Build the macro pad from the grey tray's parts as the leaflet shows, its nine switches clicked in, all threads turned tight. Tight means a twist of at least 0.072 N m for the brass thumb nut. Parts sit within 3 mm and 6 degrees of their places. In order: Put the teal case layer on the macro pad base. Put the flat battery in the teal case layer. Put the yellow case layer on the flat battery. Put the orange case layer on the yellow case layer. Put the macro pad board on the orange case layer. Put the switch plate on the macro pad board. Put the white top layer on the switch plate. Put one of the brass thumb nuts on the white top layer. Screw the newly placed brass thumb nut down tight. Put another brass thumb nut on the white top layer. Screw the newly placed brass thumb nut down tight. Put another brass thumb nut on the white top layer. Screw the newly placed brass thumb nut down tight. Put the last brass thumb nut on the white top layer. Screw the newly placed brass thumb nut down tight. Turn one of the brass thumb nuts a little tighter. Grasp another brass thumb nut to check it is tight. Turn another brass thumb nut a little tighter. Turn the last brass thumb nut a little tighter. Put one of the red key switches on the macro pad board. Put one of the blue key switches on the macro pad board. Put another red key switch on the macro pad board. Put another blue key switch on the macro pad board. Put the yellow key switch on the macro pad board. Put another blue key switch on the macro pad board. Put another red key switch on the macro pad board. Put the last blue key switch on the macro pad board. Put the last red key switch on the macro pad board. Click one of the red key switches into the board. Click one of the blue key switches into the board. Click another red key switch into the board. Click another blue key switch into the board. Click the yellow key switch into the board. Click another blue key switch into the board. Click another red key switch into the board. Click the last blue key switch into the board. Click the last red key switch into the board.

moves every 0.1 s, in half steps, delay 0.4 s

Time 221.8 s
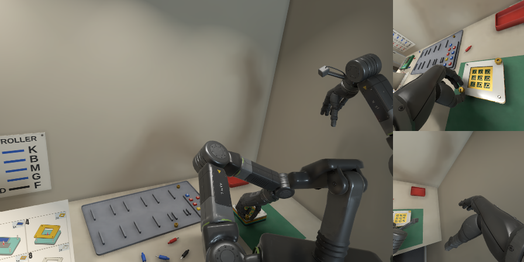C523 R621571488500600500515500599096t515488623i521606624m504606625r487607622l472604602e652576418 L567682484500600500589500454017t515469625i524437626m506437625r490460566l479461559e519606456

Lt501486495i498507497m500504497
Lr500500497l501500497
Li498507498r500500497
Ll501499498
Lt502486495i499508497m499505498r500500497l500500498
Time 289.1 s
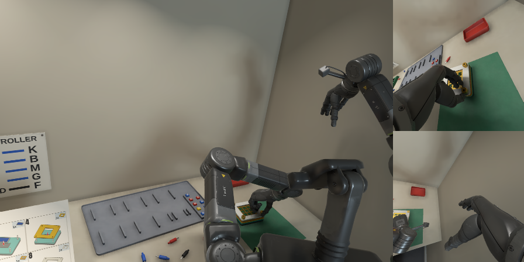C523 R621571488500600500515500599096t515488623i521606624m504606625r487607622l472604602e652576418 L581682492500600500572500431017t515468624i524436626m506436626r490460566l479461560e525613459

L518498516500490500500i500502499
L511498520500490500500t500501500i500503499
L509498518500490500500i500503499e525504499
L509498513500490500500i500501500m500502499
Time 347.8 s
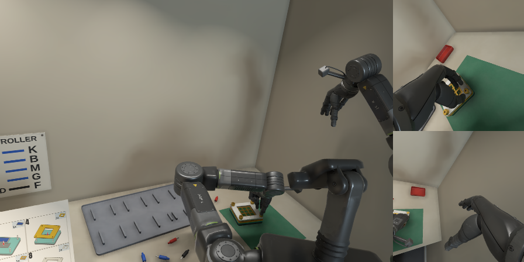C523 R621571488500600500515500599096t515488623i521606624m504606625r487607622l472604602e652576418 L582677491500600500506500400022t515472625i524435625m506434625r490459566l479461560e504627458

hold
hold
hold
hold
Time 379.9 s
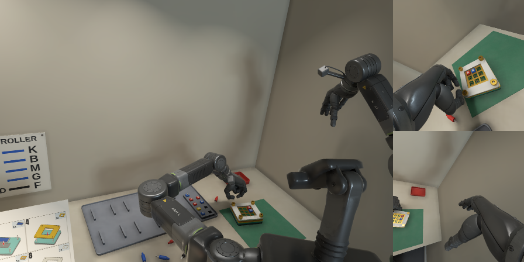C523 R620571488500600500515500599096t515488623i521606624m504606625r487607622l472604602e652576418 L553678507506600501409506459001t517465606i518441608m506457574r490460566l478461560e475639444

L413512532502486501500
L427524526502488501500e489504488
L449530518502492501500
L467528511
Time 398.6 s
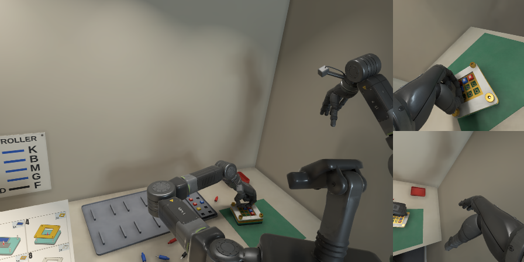C523 R620571488500600500515500599096t515488623i521606624m504606625r487607622l472604602e652576418 L568686503506600501405506470000t518462605i519447607m507455564r490458557l478459552e482642448

Lt500501500i500499500
Lt500502500i500498500
Lt500503500i500497500
Lt500503500i499497500
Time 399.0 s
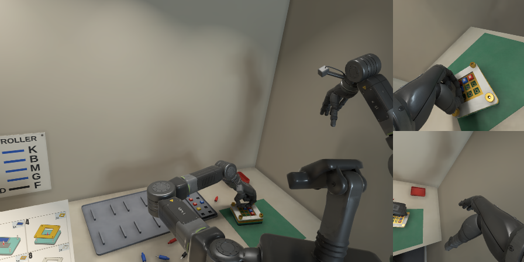C523 R620571488500600500515500599096t515488623i521606624m504606625r487607622l472604602e652576418 L568686503506600501405506470000t518462606i519447607m507455564r490458557l478459552e482642448

Lt500501500i499497501
hold
hold
Li500498500
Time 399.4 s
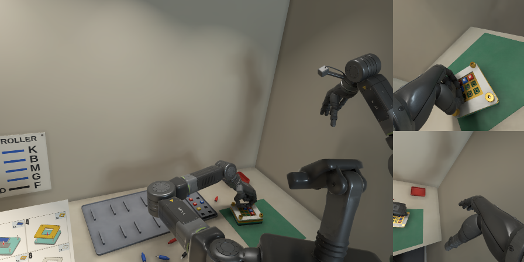C523 R620571488500600500515500599096t515488623i521606624m504606625r487607622l472604602e652576418 L568686503506600501405506470000t518464606i519445607m507455564r490458557l478459552e482642448

L503496499
L503492499
L501486498
L495480496500498500500i499499500m500501503r500500502l500500502
L485472495500496500500m500501506r500501504
L461466496500494500500t500501501m500501507l501503504
L437466495500490500500i500500501m500500505l500501503
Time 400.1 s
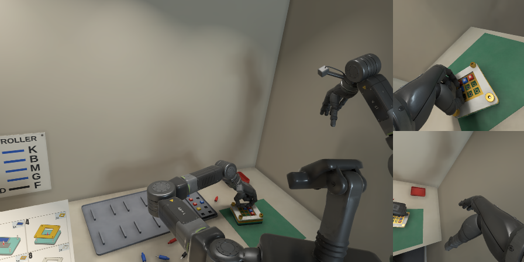C523 R620571488500600500515500599096t515488623i521606624m504606625r487607622l472604602e652576418 L568686503506600501405506470001t518464606i519442607m507455564r490458557l478459552e482642448

L414474494503486499500r500500502l500500503e443486455
L397486493502482501500m500500502r500500502l500500503e435488445
L391494494500482500500m500500502r500500502l500500502e437494439
L389498493500482500500r500500502l501500501
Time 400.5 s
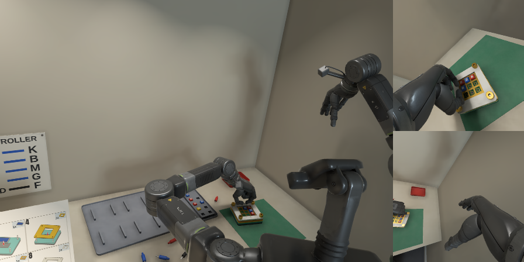C523 R620571488500600500515500599096t515488623i521606624m504606625r487607622l472604602e652576418 L564681502506600501406506467001t518465606i518441607m507457570r490459560l478459555e479641447

L391500494502482501500r500500502l501500501
L397508493502482501500
L416520495500486500500l500501501
L432530496500488500500r500501501
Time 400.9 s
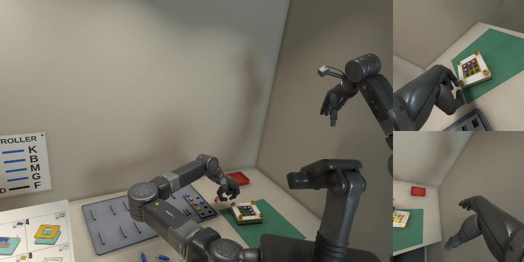C523 R620571488500600500515500599096t515488623i521606624m504606625r487607622l472604602e652577418 L545678502506600502410506457002t517466607i518441608m507457573r490459563l478460558e467639436

L457530497
L475524499499496502500
L490512499
hold
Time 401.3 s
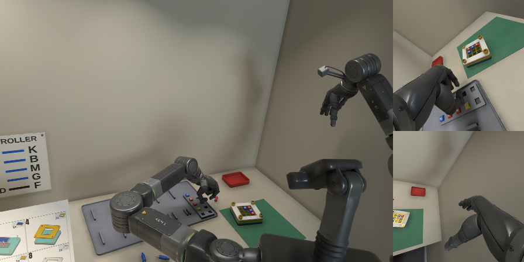C523 R620571488500600500515500599096t515488623i521606624m504606625r487607622l472604602e652577418 L525680501506600504416507447002t517466607i518441608m507457574r490459565l479460559e458639424

hold
hold
hold
hold
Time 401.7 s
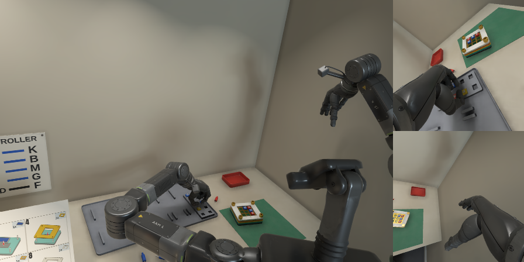C523 R620571488500600500515500599096t515488623i521606624m504606625r487607622l472604602e652577418 L518685501506600504417507444002t517466607i518441608m507457574r490460566l478461560e456641421

hold
L503504497
L503512497503500499500
L503520497
L503520499
L503516499
L503510499
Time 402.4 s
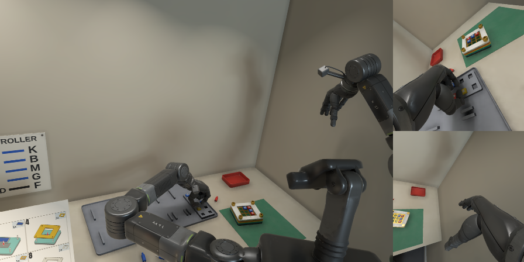C523 R620571488500600500515500599096t515488623i521606624m504606625r487607622l472604602e652577418 L518686501506600504417507444002t517466607i518441608m507457574r490460566l478461560e456641420

hold
hold
hold
Lt500498501i500503500
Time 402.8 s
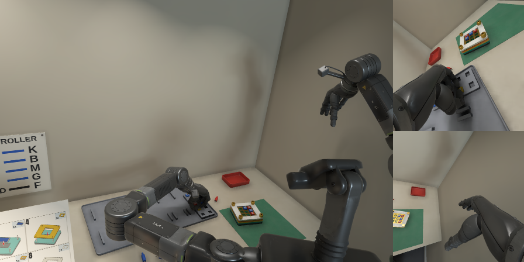C523 R620571488500600500515500599096t515488623i521606624m504606625r487607622l472604602e652577418 L519690501506600505417508444002t517465606i518441608m507457574r490460566l478461560e456642420

Lt500496501i500506500
Li501506500
Lt500502500i500501499
Lt501500498i501502498l501500499
Lt501499498i501502498m500500497r500500497l501500497
Lt501497499i501503499
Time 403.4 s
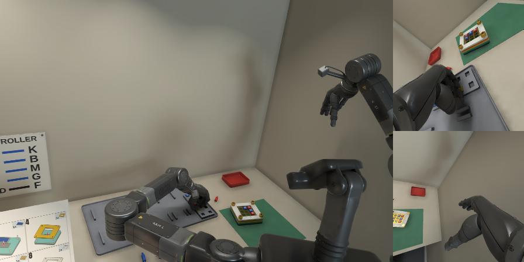C523 R620571488500600500515500599096t515488623i521606624m504606625r487607622l472604602e652577418 L519690501506600505417508444000t517463606i518443609m507457574r490460566l478461560e456642420

Lm500500497r500500497l501500497
Lm500500497r500500497l501499497
Li500503499m500500497
Lt500497499m500500497r500500497l500500498
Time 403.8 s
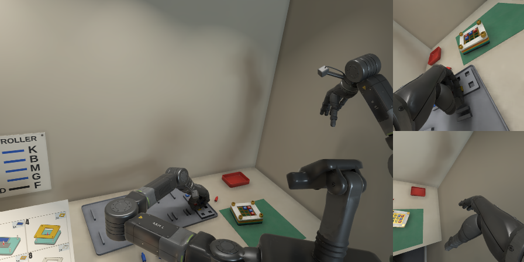C523 R620571488500600500515500599096t515488623i521606624m504606625r487607622l472604602e652577418 L519691501506600505417508444000t518463605i519446607m507457573r490460565l479461559e456642420

Lm500500497r500499498l500500498
Lm500500497r500499498l500499498
Lm500499498
Lm500499498r500499499l500499499
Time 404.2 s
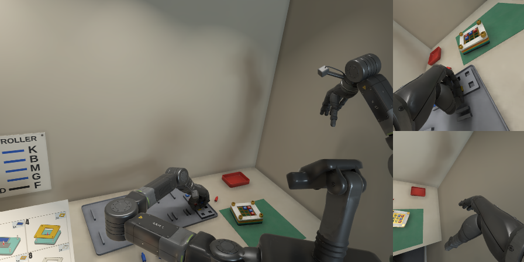C523 R620571488500600500515500599096t515488623i521606624m504606625r487607622l472604602e652577418 L519691501506600505417508444000t518462605i520447607m507457569r490460561l479460555e456642420

L501496498
L501492498
L501488498
L504480499
L509472499
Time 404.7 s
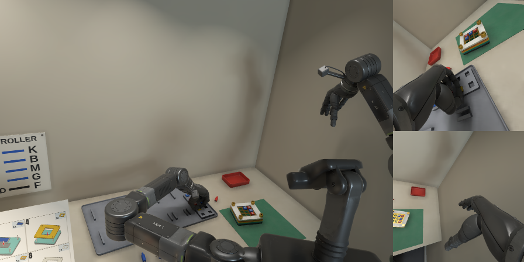C523 R620571488500600500515500599096t515488623i521606624m504606625r487607622l472604602e652577418 L519691501506600505417508444000t518462605i519447607m507456565r490459558l479459553e456642420

L522462496500504500500e507486513
L542450494500508500500
L564448495500512500500
L586458493499514502500
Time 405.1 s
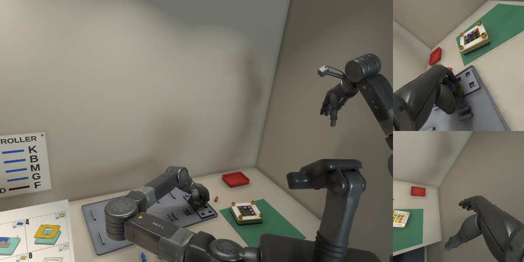C523 R620571488500600500515500599096t515488623i521606624m504606625r487607622l472604602e652577418 L519689501506600505417508444000t518462605i519447607m507456564r490459558l478459552e456642420

L602474494499518502500
L614486491500520500500
L616496492500520500500e554498563
L618498490500520500500e560496563
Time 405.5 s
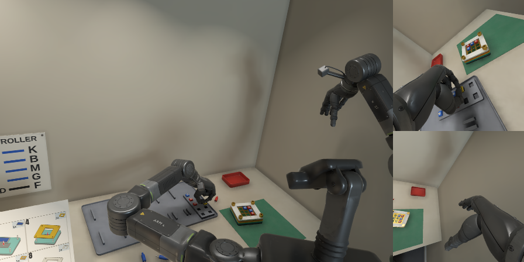C523 R620571488500600500515500599096t515488623i521606624m504606625r487607622l472604602e652576418 L526681500506600504415508448000t518462605i519447607m507456564r490459558l478459552e458639424

L611502492500520500500e561498559
L597510492500516500500
L573518493500512500500
L545520495501508498500
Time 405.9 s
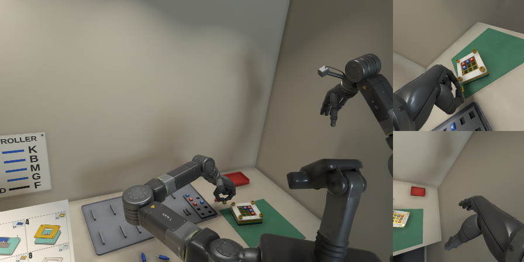C523 R620571488500600500515500599096t515488623i521606624m504606625r487607622l472604602e652577418 L547678499506600503409507459000t518462605i519447607m507456564r490459558l478459552e467639436

L522518496
L508514496
L503508499
L501504498
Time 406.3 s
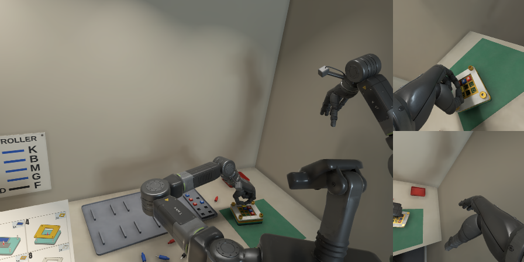C523 R620571488500600500515500599096t515488623i521606624m504606625r487607622l472604602e652577418 L566680498506600502405506470000t518462605i519447607m507456564r490459558l478459552e478639446

hold
hold
hold
hold
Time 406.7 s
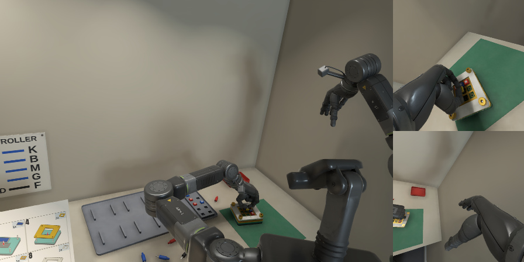C523 R620571488500600500515500599096t515488623i521606624m504606625r487607622l472604602e652576418 L569683498507600502404507472000t518462605i519447607m507456564r490459558l478459552e480641447

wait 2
L503500499499498502500
L503502499497496501500
L503504499496496501500
L501504498494496500500
L501506496
L501506498
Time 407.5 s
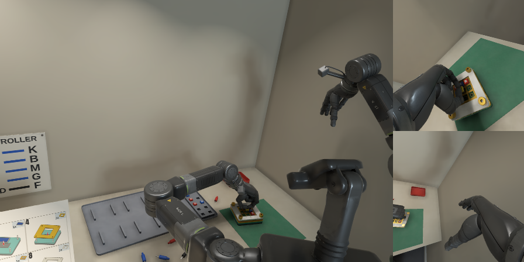C523 R620571488500600500515500599096t515488623i521606624m504606625r487607622l472604602e652577418 L569684498507600502404507471000t518462605i519447607m507456564r490459558l478459552e480641447

L501506498
L501504498
hold
hold
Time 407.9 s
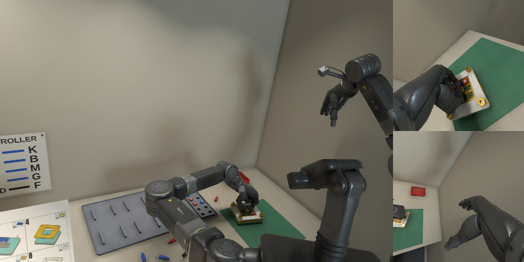C523 R620571488500600500515500599096t515488623i521606624m504606625r487607622l472604602e652577418 L569685498506600498405506469000t518462605i519447607m507456564r490459558l478459552e480642447

hold
hold
hold
hold
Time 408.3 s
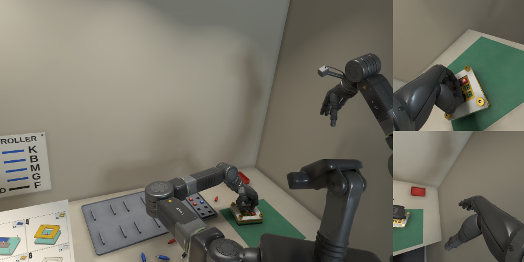C523 R620571488500600500515500599096t515488623i521606624m504606625r487607622l472604602e652577418 L569686498506600498405506469000t518462605i519447607m507456564r490459558l478459552e480642447

Lt500498499i500502499
Lt500501500i500501500
Li500499500
Lt500502500i500498500
Lt500503500i500497500
Li500496500m500500501
Lt500501500i499496500
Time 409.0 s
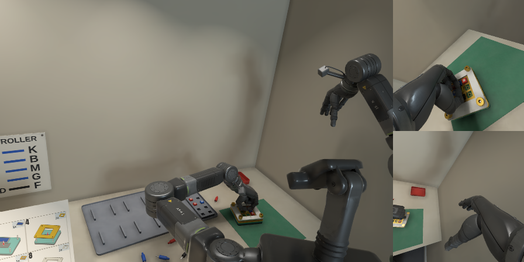C523 R620571488500600500515500599096t515488623i521606624m504606625r487607622l472604602e652577418 L569686498506600498405506469000t517462606i519447608m507456564r490459558l478459552e480642447

hold
Lt500499500i499498500
L503496499i500498501
L503492499i500499501
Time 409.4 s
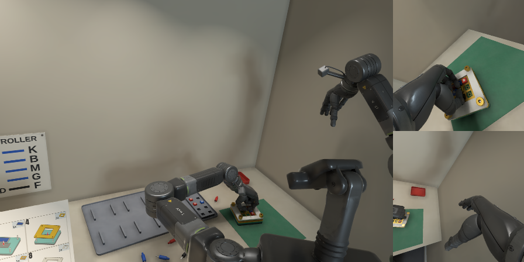C523 R620571488500600500515500599096t515488623i521606624m504606625r487607622l472604602e652577418 L569686498506600498405506469000t517465605i519444607m507456565r490459558l478459552e480642447

L503490499
L498484499r500500501l500500501
L492478500500498500500m500500501r500500502
L475470505502496501500t500501501m500501505r500502503l501502503
L455466511502492501500m500500506r500502503l501502503
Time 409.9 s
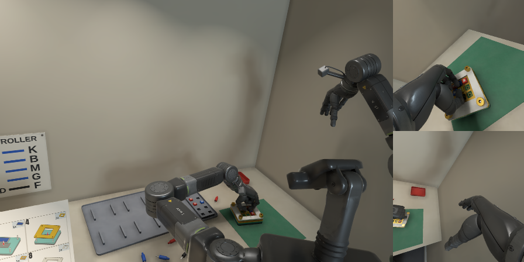C523 R620571488500600500515500599096t515488623i521606624m504606625r487607622l472604602e652577418 L569686498506600498405506469001t517464605i518441608m507456565r490459558l478459552e480642447

L431468521502488501500m499500506r500502503l500501502e465484472
L410478527503484499500m499500504r500500502l500500502e458488466
L399490529502482501500r500500502l500501502e455494461
L394496530502482501500m500500502r500500502l501501502e459502462
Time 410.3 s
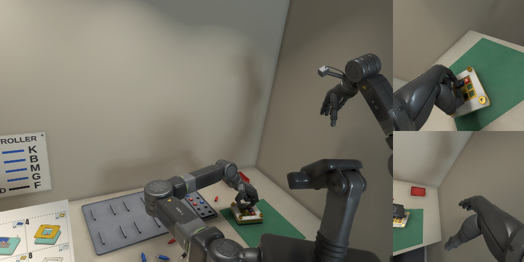C523 R620571488500600500515500599096t515488623i521606624m504606625r487607622l472604602e652577418 L567682498506600499406506468001t517464606i518441608m507456567r490459560l478460554e479641447

L396498531502482501500r500500502l500500502e465502464
L399504529502484501500e470502468
L408512526502484501500r500499501
L424526523502488501500r500499501l500500501
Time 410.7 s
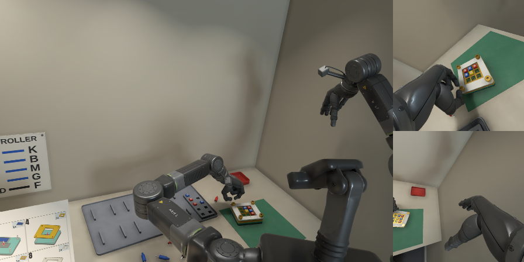C523 R620571488500600500515500599096t515488623i521606624m504606625r487607622l472604602e652576418 L550678504507600501409506458001t517465606i519441608m506456573r490461563l479461557e471639440

L445530516502490501500
L466528508
L484518504501496503500
hold
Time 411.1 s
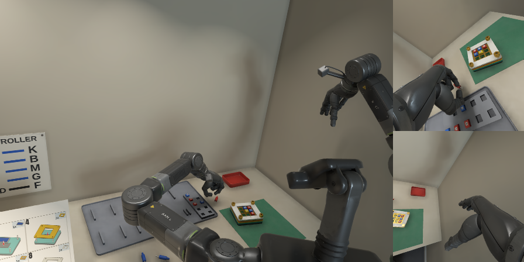C523 R620571488500600500515500599096t515488623i521606624m504606625r487607622l472604602e652576418 L530679510506600503415507448002t517465606i519441608m506456574r490460565l478461559e464639433

L501500498
hold
hold
hold
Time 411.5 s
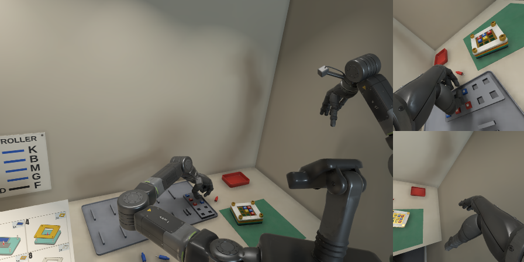C523 R620571488500600500515500599096t515488623i521606624m504606625r487607622l472604602e652576418 L522685512506600504417507444002t517465606i519441608m506456574r490460566l478461560e462641430

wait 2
L503504499
L503512499501500498500
L504518499
L504520499
L503516499
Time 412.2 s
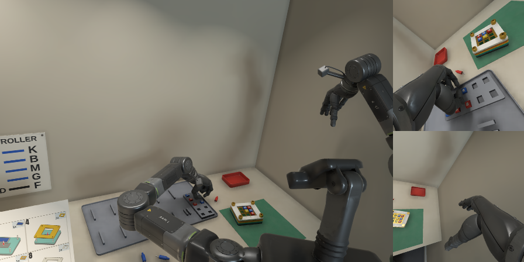C523 R620571488500600500515500599096t515488623i521606624m504606625r487607622l472604602e652576418 L522686512505600504418507444002t517465606i519441608m506456574r490460566l478461560e462641430

L503510499
hold
L501502496
hold
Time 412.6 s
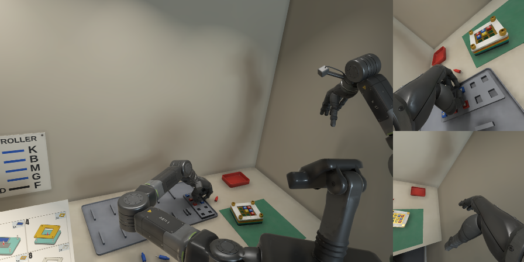C523 R620571488500600500515500599096t515488623i521606624m504606625r487607622l472604602e652576418 L522690513506600504418507444002t517465606i519441608m506456574r490460566l478461560e463643430

hold
hold
Lt500496500i500505500
hold
Li500505500
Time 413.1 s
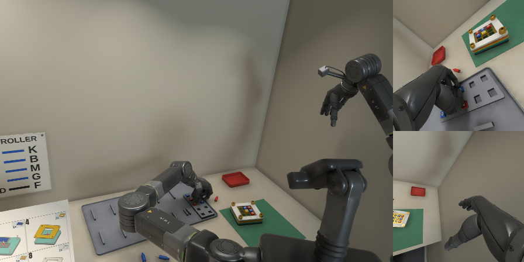C523 R620571488500600500515500599096t515488623i521606624m504606625r487607622l472604602e652576418 L522690513506600504418507444001t517465606i519441608m506456574r490460566l478461560e463643431

Lt500502500i500501499
Lt501499499i501503498m500500499r500500499l501499499
Lt501498498i501504497m500500497r500500497l501500497
Ll501500497
Lt500498499i500503499m500500497r500500497l500500497
Lm500500497r500500497l500500498
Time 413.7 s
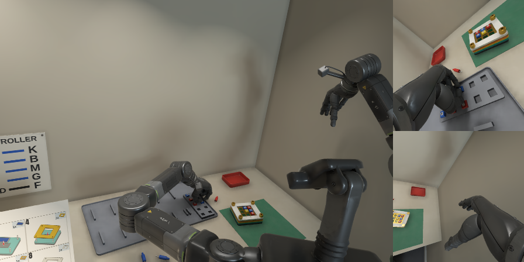C523 R620571488500600500515500599096t515488623i521606624m504606625r487607622l472604602e652576418 L522690513506600504418507444000t517463606i519444608m506456574r490460566l478461559e463643430

Lm500500497l500500498
L503498499m500500497r500500497l500499498
Lt500497499m500500497l500499498
Lm500500497r499499498
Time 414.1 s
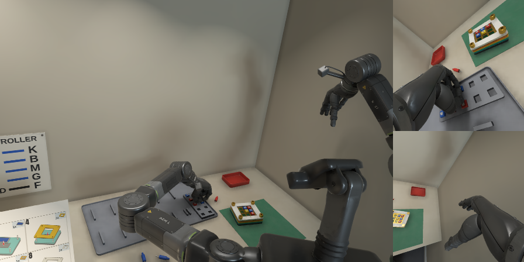C523 R620571488500600500515500599096t515488623i521606624m504606625r487607622l472604602e652576418 L522691513506600504418507444000t518462605i519447607m506456570r491460562l479461556e463643430

hold
L503496499m500499498l500499499
L503494499r500499499
L503490499
L503484497
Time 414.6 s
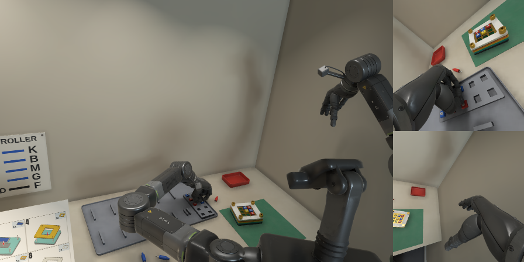C523 R620571488500600500515500599096t515488623i521606624m504606625r487607622l472604602e652576418 L522691513506600504418507444000t517462605i519447607m506456566r490459559l479460553e463643430

L506476495502502501500
L513466493
L529454486500506500500r500499500
L551446478500510500500t500499500i500501500m500501502l500500501e509480513
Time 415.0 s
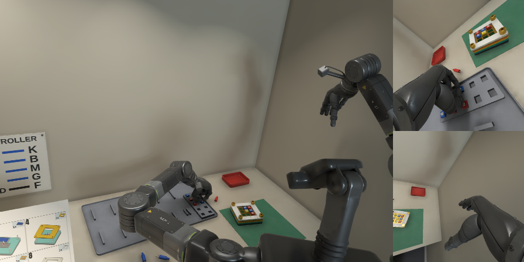C523 R620571488500600500515500599096t515488623i521606624m504606625r487607622l472604602e652576418 L522690513506600504418507444000t517462605i519447607m506455564r490458558l478459552e463643431

L575452469500514500500r500500501e515480519
L591466463499516502500i500502500m500501503r500501502l501501502
L601482456500518500500
L606492453500520500500t501498499
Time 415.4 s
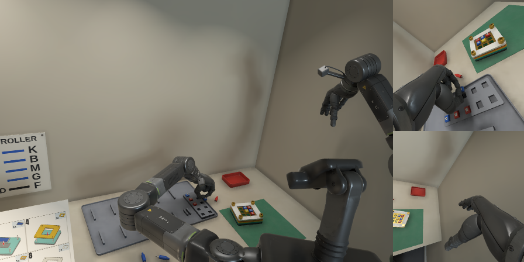C523 R620571488500600500515500599096t515488623i521606624m504606625r487607622l472604602e652576418 L526683511506600504416508446000t517461605i519447607m506455564r490458558l478459552e463642431

L608498454500520500500r500500501e538498539
L608500456500520500500e542496540
L598506459500518500500m500500501e543500538
L585514463500514500500e540506533
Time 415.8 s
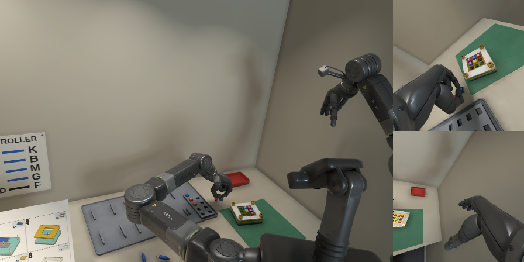C523 R620571488500600500515500599096t515488623i521606624m504606625r487607622l472604602e652576418 L544677504506600504410507456000t517462606i519448608m506457567r490459560l479460554e466639435

L558520474500510500500
L532520485
L513516493
L506512495
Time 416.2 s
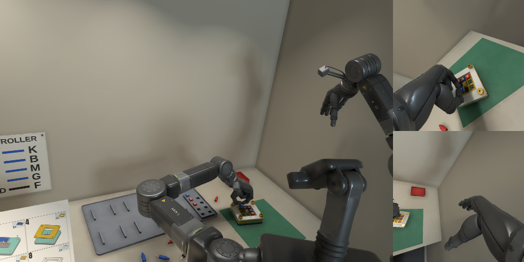C523 R620571488500600500515500599096t515488623i521606624m504606625r487607622l472604602e652576418 L564679496506600502405507468000t518461606i519447608m506457568r490459560l479460555e474639443

L501506498
L501502498
hold
hold
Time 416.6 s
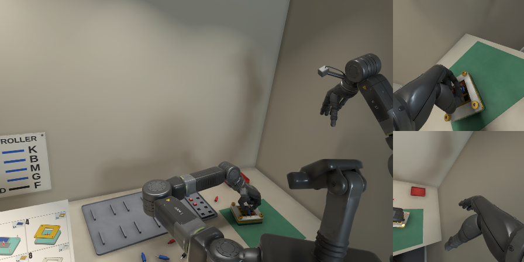C523 R620571488500600500515500599096t515488623i521606624m504606625r487607622l472604602e652576418 L570683493506600502404507471000t518461606i519447608m506457568r490459560l479460555e478640446

L501498498i501503498
hold
L501498498500502500500
hold
L503498499500500500500
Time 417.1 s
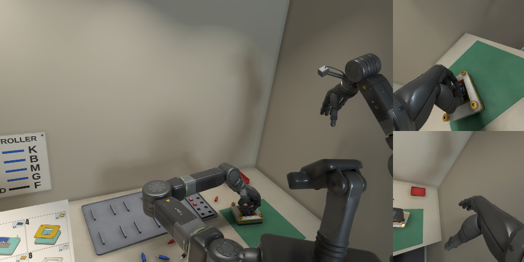C523 R620571488500600500515500599096t515488623i521606624m504606625r487607622l472604602e652576418 L570683493506600502404507471000t518461606i519447608m506457568r490459560l479460555e478641446

hold
hold
hold
hold
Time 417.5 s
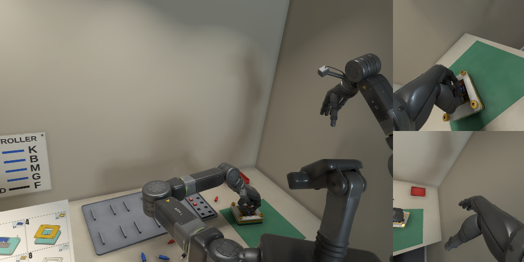C523 R620571488500600500515500599096t515488623i521606624m504606625r487607622l472604602e652577418 L570684493507600502404507472000t518462606i520448607m506457568r490459560l479460555e478641446

L501498498496500499500
L500498500492498498500
L502498501489498496500
L502498501485498495500
L501500503483496495500
L499500502483496495500
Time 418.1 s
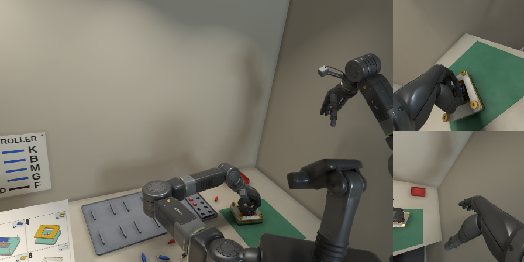C523 R620571488500600500515500599096t515488623i521606624m504606625r487607622l472604602e652577418 L570684493507600501404507471000t518462606i520448607m506457568r490459560l479460555e478641446

L499502502487496496500
L500502500490498497500
L503506499494500498500
L503506499
